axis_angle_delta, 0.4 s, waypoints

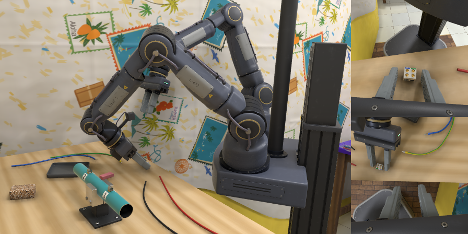R 423 96 170, 17 36 -92, 86 -50 -4, 28. L 379 220 18, -56 -46 -69, -63 77 0, 38. Camera -33 1204 432, 29 -93 -23, -95 -31 3

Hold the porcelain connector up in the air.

right position: 0.0 0.0 0.0
left position: 0.0 0.0 0.0; rotation: 0.97 -0.23 -0.01 0.4; gripper: 0.0
